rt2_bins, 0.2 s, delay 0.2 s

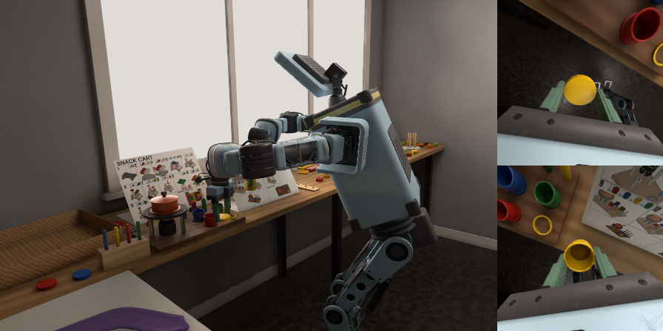R 463 34 147, 16 5 -99, 20 -98 -1, 48. L 445 348 109, 0 -1 -100, -13 -99 1, 56. Base. Camera -179 1471 584, 40 -89 -22, -91 -40 -4

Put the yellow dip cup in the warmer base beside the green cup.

0 128 128 128 128 128 128 148 128 128 128 128 128 128 134 136 146 128
